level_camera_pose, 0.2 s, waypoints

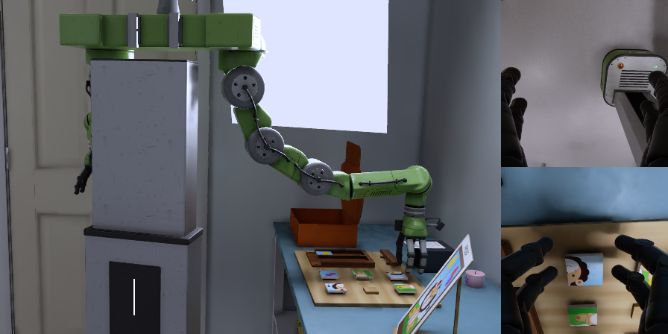R 490 500 1524, 0 100 0, 3 0 -100, 63, tips 18 -39 147, 18 39 147, -18 39 147, -18 -39 147. L -534 372 1864, 0 100 0, 97 0 -23, 126, tips 18 74 147, 18 -74 147, -18 -74 147, -18 74 147. Base. Camera 560, 0 14 99, 100 -3 0
R622625631500600500503500400063t500500500i500500500m500500500r500500500 L366593716500600500597500477126t500500500i500500500m500500500r500500500 B500500500

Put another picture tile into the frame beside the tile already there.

R622627631500600500502500400062
